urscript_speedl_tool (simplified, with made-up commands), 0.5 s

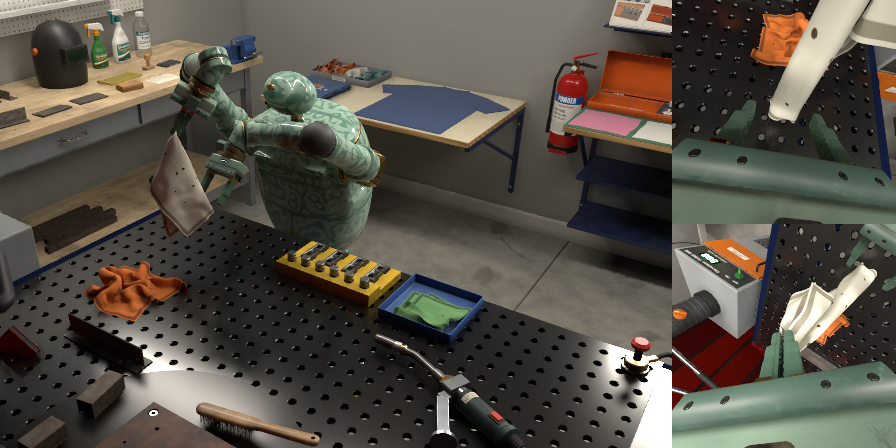R -419 654 1761, -53 83 -15, 84 54 1, 3. L -344 858 1781, -43 71 -56, -80 0 60, 70. Base. Camera 1026, 0 47 88, 100 -1 0

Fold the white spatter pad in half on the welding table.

right: speedl(in_tool([0.000, 0.000, 0.000, 0.00, 0.00, 0.00]), a=5)
right: rq_move(242)
left: speedl(in_tool([0.001, 0.001, 0.060, 0.00, 0.00, 0.00]), a=5)
left: rq_move(92)
set_base([0.000, 0.000, 0.000])
